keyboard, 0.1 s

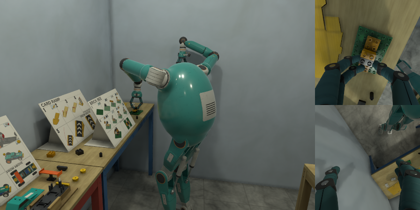R 223 187 2027, -1 100 -1, -65 -1 -76, 126, tips 0 -75 146, 12 74 147, -12 74 147. L -179 514 1863, -8 100 0, 100 8 2, 20, tips 0 19 145, 12 -23 147, -12 -13 144. Base. Camera 568, 0 26 97, 100 -2 0

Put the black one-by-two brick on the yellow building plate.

L> r2 x1 thumb 0 4 1 index 0 -8 2 middle 0 -1 0
